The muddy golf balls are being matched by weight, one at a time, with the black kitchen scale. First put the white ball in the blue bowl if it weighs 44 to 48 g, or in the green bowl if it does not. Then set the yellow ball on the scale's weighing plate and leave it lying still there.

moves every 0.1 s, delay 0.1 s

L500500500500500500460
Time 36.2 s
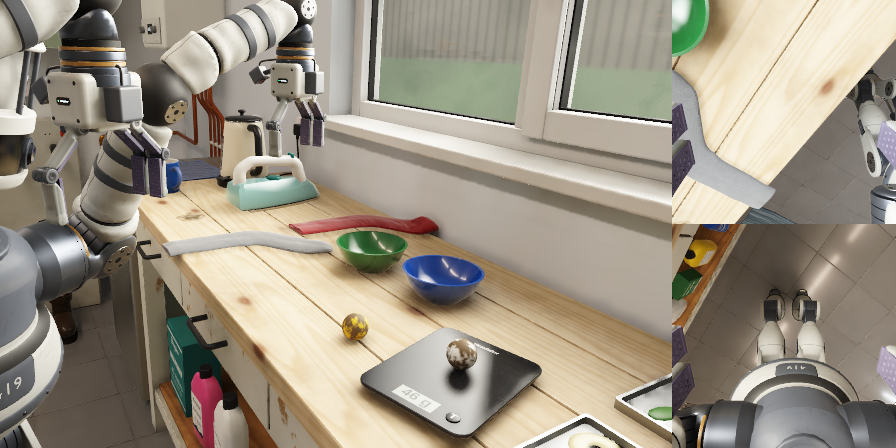C519 R440544395500600500459500409120e397517354 L486543485500600500459500409120e440517448

L503502497500500500460
L507504491499501499460
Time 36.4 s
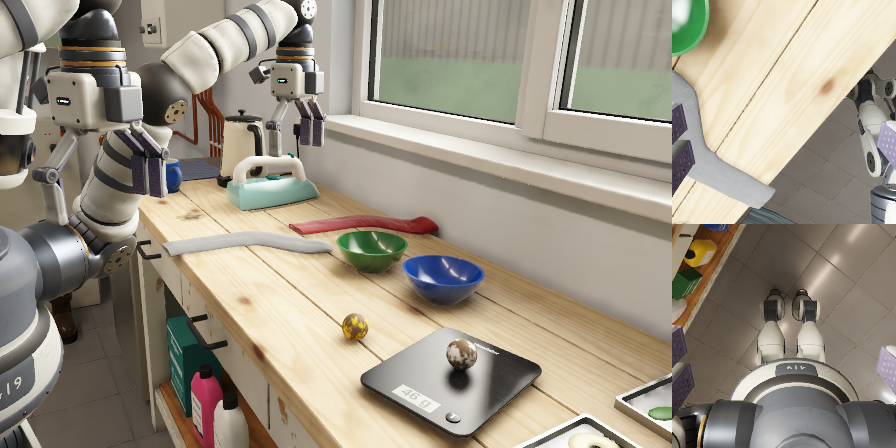C519 R440544395500600500459500409120e397517354 L486543485500600500459500409120e440517448

L516509481499501498500
L525513471498502496465
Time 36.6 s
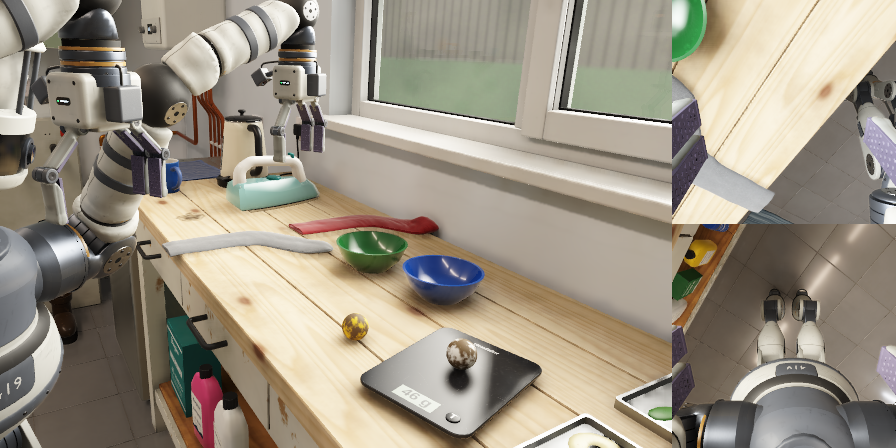C519 R440544395500600500459500409120e397517354 L487544483501600499458500409095e440518447

L532517461497503495500
L535519457496504494500e508512481
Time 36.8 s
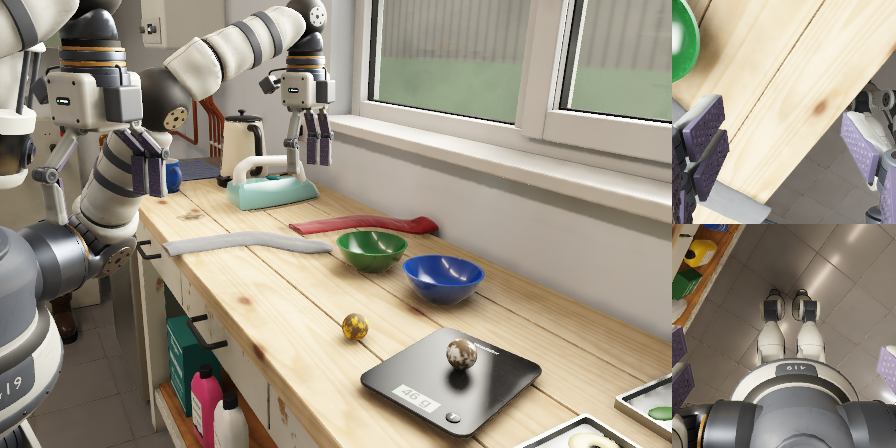C519 R440544395500600500459500409120e397517354 L493547477503600498457500410080e441519445

L537520455496504493500
L538520454495504492500
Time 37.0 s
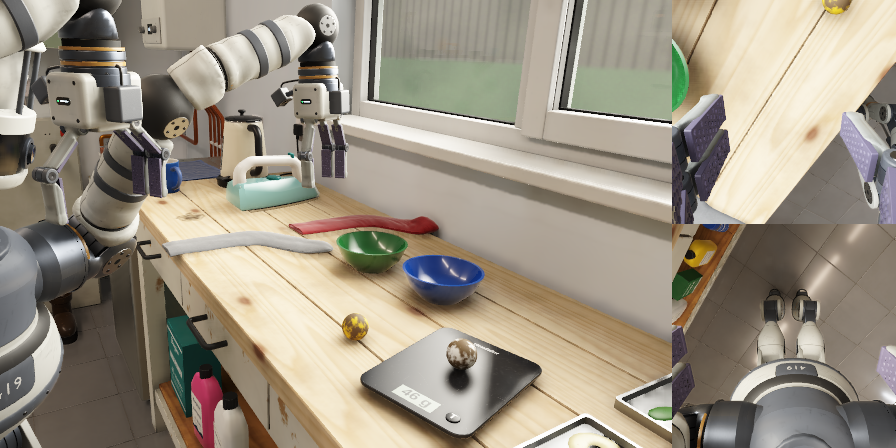C519 R440544395500600500459500409120e397517354 L500551469507600496455499411074e442521441

L539520454495505491500
L539520454495505491500
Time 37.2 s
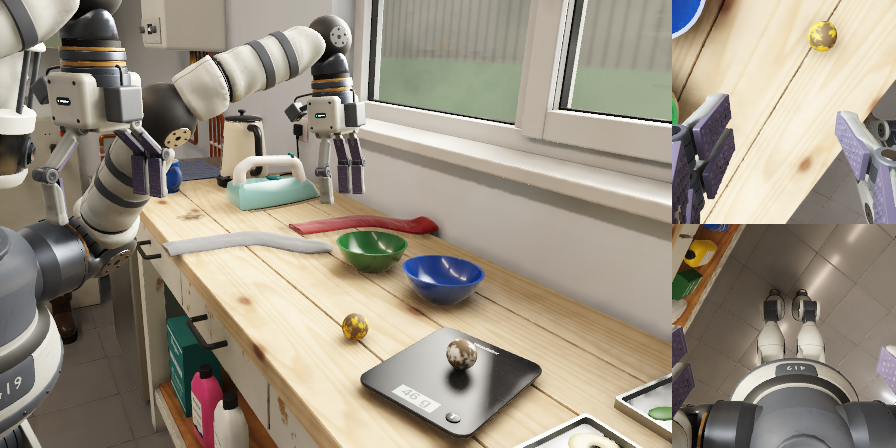C519 R440544395500600500459500409120e397517354 L507555460511599493452499412072e444523438

L538521454494505491500e509515487
L538521454494505491500e510517487
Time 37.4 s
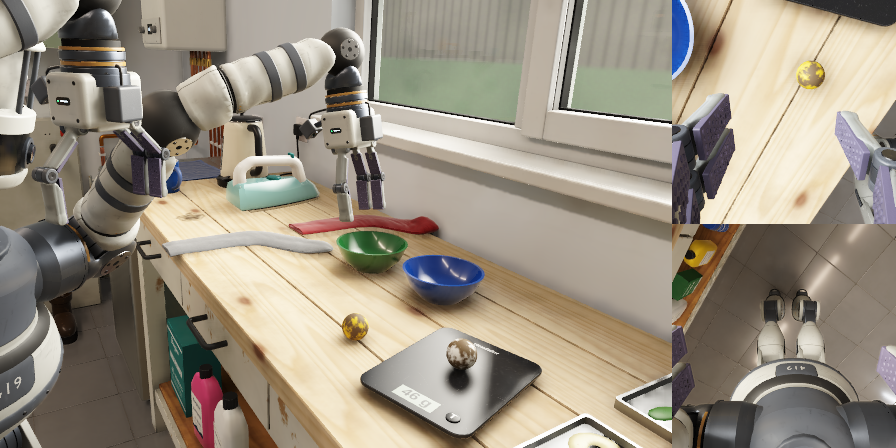C519 R440544395500600500459500409120e397517354 L515559451516598490449499414072e446526436

L538522455494505490500
L538523456495505491500
